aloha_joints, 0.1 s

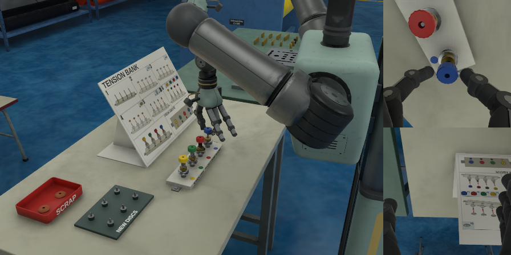R joints -26 146 27 84 -82 50 25, 528 -400 304, 0 0 -100, 0 100 0, 126, tips 0 -75 145, 23 74 147, 0 74 147, -23 74 147. L joints 118 -8 -107 98 -66 26 -18, 404 -114 85, -3 2 -100, 83 -56 -4, 33, tips 0 26 145, 23 -96 135, 0 -24 147, -23 -100 131. Torso joints 671. Base. Camera 89 1028 701, 27 -84 -46, -95 -30 -1
[2.055, -0.143, -1.872, 1.703, -1.150, 0.455, -0.306, 0.26, 0.000, 0.026, 0.145, 0.023, -0.096, 0.135, 0.000, -0.024, 0.147, -0.023, -0.100, 0.131, -0.455, 2.557, 0.473, 1.468, -1.433, 0.866, 0.434, 1.00, 0.000, -0.075, 0.145, 0.023, 0.074, 0.147, 0.000, 0.074, 0.147, -0.023, 0.074, 0.147, 0.671, 0.000, 0.000, 0.000]

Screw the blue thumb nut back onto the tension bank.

[2.002, -0.120, -1.823, 1.695, -1.212, 0.420, 0.150, 0.26, 0.000, 0.026, 0.145, 0.023, -0.100, 0.132, 0.000, -0.025, 0.147, -0.023, -0.102, 0.130, -0.456, 2.558, 0.473, 1.467, -1.434, 0.867, 0.433, 1.00, 0.000, -0.075, 0.145, 0.023, 0.074, 0.147, 0.000, 0.074, 0.147, -0.023, 0.074, 0.147, 0.670, 0.000, 0.000, 0.000]
